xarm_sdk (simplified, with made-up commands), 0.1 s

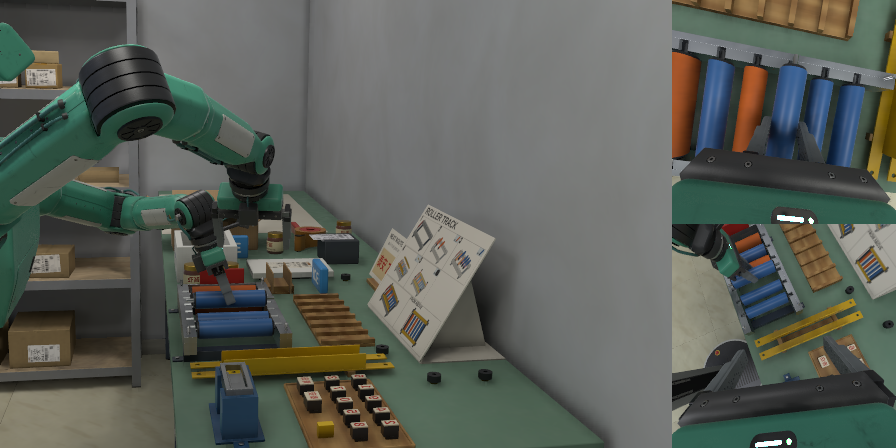R 550 -46 282, 12 51 -85, 97 -23 0, 110. L 529 250 93, 35 0 -94, 1 -100 0, 37. Base. Camera 380 -1532 600, 21 96 -19, 98 -21 3
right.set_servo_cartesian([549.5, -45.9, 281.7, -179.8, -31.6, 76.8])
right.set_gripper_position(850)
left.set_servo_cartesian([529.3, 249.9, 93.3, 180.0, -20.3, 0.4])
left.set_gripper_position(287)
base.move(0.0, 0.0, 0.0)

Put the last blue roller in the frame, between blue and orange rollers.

right.set_servo_cartesian([549.2, -46.1, 281.8, -179.9, -31.6, 76.8])
left.set_servo_cartesian([529.6, 250.1, 87.6, 180.0, -20.3, 0.4])
left.set_gripper_position(208)
base.move(0.1, -0.1, 0.0)
